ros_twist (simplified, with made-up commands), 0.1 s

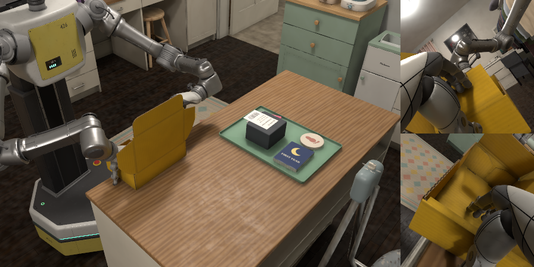R 621 -181 858, 1 0 -100, 14 99 1, 104, tips 9 -10 133, 25 113 135, 7 112 136, -12 113 132. L 628 57 943, -10 -69 -72, 10 71 -70, 62, tips 12 -11 134, 25 -89 136, 6 -90 135, -11 -91 132. Base. Camera 1418 -857 1822, -45 64 -62, 82 57 -1

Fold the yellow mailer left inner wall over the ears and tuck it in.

right_twist: {linear: {x: 0.000, y: 0.000, z: 0.000}, angular: {x: 0.00, y: 0.00, z: 0.00}}
right_gripper: {position: 0.104}
right_thumb: {thumb_x: 0.000, thumb_y: 0.000, thumb_z: 0.000}
right_index: {index_x: 0.000, index_y: 0.000, index_z: 0.000}
right_middle: {middle_x: 0.000, middle_y: 0.000, middle_z: 0.000}
right_ring: {ring_x: 0.000, ring_y: 0.000, ring_z: 0.000}
left_twist: {linear: {x: 0.017, y: -0.048, z: -0.026}, angular: {x: 0.18, y: -0.02, z: -0.04}}
left_gripper: {position: 0.047}
left_thumb: {thumb_x: 0.003, thumb_y: -0.107, thumb_z: -0.015}
left_index: {index_x: -0.005, index_y: 0.055, index_z: -0.001}
left_middle: {middle_x: 0.000, middle_y: 0.029, middle_z: -0.008}
left_ring: {ring_x: 0.000, ring_y: 0.000, ring_z: 0.000}
cmd_vel: {linear: {x: 0.000, y: 0.000}, angular: {z: 0.00}}
